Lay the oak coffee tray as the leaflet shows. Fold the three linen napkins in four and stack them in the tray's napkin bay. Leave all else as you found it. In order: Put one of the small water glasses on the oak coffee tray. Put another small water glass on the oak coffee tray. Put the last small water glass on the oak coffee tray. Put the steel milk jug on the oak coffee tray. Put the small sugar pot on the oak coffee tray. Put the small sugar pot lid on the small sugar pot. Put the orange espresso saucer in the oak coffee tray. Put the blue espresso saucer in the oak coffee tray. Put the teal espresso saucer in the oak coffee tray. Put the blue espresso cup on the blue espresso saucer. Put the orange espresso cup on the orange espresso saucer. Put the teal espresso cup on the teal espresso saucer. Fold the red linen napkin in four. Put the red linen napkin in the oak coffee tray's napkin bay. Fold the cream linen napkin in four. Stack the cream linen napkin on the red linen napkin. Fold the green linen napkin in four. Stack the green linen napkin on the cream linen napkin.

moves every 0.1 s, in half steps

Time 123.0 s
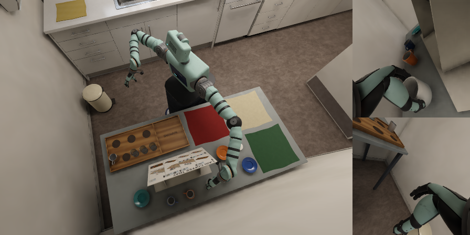C567 R398789453500600500423500437072t513497605i518581605m503582606e412742543 L553791255500600500575500566050t513491604i518428605m503427605e585730338

L535482560
L535488564502500502500
L535490564502500500500e470406519
L539486562
L543482563
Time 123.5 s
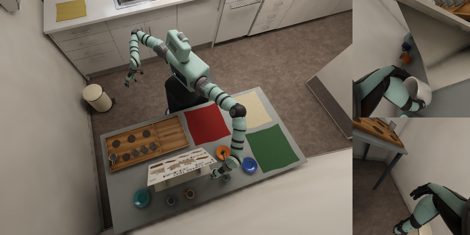C567 R398790453500600500423500437072t513497605i518581605m503582606e412742543 L562789271500600500575500566050t513491604i518429605m503427605e583705345

L545482565
L543482565
L539482564
L537482564502500500500
L532484557
